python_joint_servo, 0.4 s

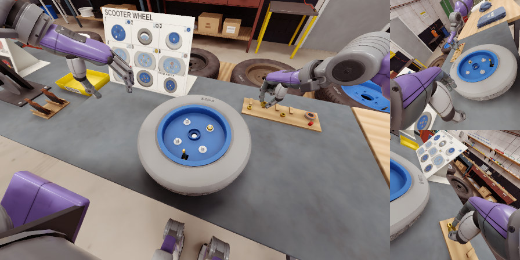R joints 137 44 -112 102 84 -38 21, 581 -94 103, 4 3 -100, 75 66 5, 4, tips 15 32 124, 16 59 125, 7 43 65, -10 42 57. L joints 149 99 -96 125 112 -75 -22, 373 317 197, 0 0 -100, -64 76 0, 60, tips 15 -9 124, 21 -85 125, 4 -84 125, -12 -85 122. Torso joints 343. Base. Head 19 55. Camera 178 24 412, 55 19 -81, 33 -94 0
right.servo_j([2.388, 0.773, -1.958, 1.775, 1.467, -0.665, 0.363])
right.gripper.move(0.004)
right.move_thumb(0.015, 0.032, 0.124)
right.move_index(0.016, 0.059, 0.125)
right.move_middle(0.007, 0.043, 0.065)
right.move_ring(-0.010, 0.042, 0.057)
left.servo_j([2.601, 1.730, -1.677, 2.178, 1.961, -1.302, -0.385])
left.gripper.move(0.060)
left.move_thumb(0.015, -0.009, 0.124)
left.move_index(0.021, -0.085, 0.125)
left.move_middle(0.004, -0.084, 0.125)
left.move_ring(-0.012, -0.085, 0.122)
torso.move(0.343)
base.move(0.000, 0.000, 0.000)
head.move(0.333, 0.952)

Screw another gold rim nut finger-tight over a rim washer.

right.servo_j([2.404, 0.714, -1.852, 1.861, 1.746, -0.727, -0.022])
right.gripper.move(0.000)
right.move_thumb(0.016, 0.043, 0.121)
right.move_index(0.018, 0.048, 0.122)
right.move_middle(0.007, 0.044, 0.063)
right.move_ring(-0.010, 0.043, 0.055)
left.servo_j([2.602, 1.730, -1.677, 2.178, 1.961, -1.302, -0.385])
left.move_ring(-0.012, -0.084, 0.122)
